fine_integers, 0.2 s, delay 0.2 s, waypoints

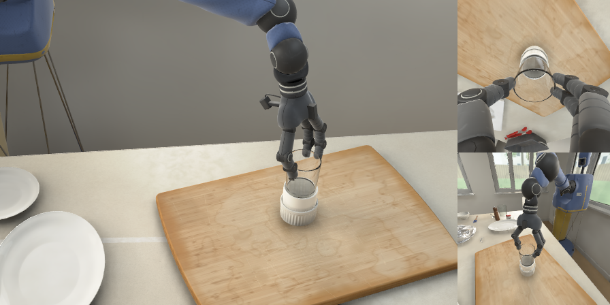R 803 -905 192, 16 -14 -98, 64 76 0, 70, tips 0 -47 176, 15 45 178, -15 46 178. Camera 456 -2191 1261, 11 78 -62, 99 -12 2
80287,-90542,19218,10089,27630,-1074,6957,0,-4659,17638,1517,4456,17805,-1517,4640,17838

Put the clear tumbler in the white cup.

80238,-90564,18443,9985,27645,-1003,5495,0,-3179,17429,1517,3426,17684,-1517,3301,17693
